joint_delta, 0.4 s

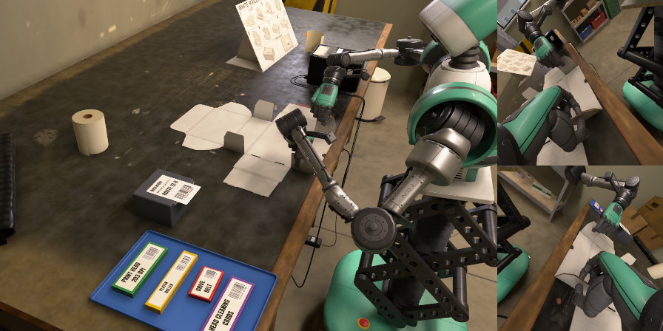R joints 65 64 -64 123 99 -60 -38, 390 -102 43, 1 6 -100, 5 100 6, 0, tips 18 34 106, 19 51 108, 6 45 63, -10 43 56, -22 42 51. L joints 33 47 -22 118 89 -88 -48, 398 143 39, 0 -5 -100, 5 100 -5, 1, tips 18 -33 107, 19 -52 107, 6 -46 63, -11 -43 56, -22 -42 50. Torso joints 223. Base. Camera 205 1149 748, 27 -76 -59, -93 -37 5

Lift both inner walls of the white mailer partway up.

R500500500500500500500520t499486501i498518500m500500504r500497505l501497504 L500500500500500500501520t498514500i497481500m500501506r501503505l500502505 B500500500
